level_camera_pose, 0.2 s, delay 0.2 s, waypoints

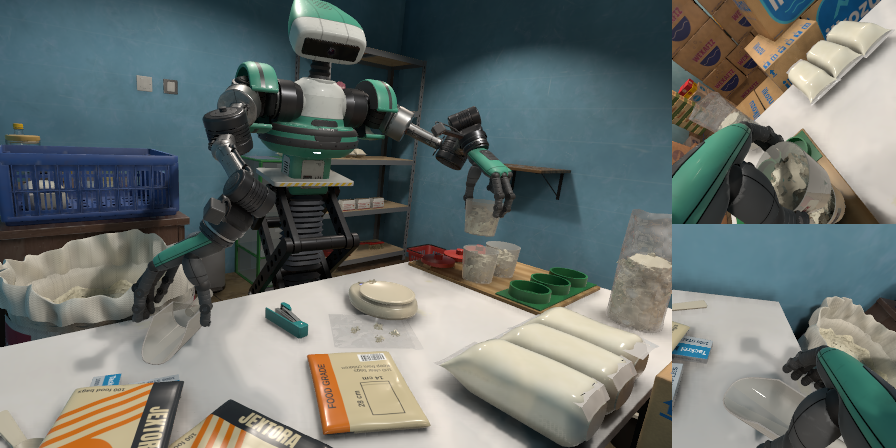R -232 290 568, 0 98 -17, -100 1 6, 86, tips 15 -4 124, 21 99 125, 4 97 125, -13 97 122, -27 93 108. L 350 146 908, 0 100 0, -50 0 87, 71, tips 15 -4 125, 24 -91 125, 6 -91 125, -11 -43 56, -22 -42 51. Base. Camera 1083, 1 22 97, 100 -7 0
R442573392500598483400501506086t500500500i500500500m500500500r500500500l500500500 L587537477500600500450500587071t500500500i500500500m500500500r500500500l500500500 B500500500

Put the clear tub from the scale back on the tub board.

R442572392500598483400501506086i500498500r500501500l499504498 L600536484499600501441499581057t500491500i500506500m500503500l501501501
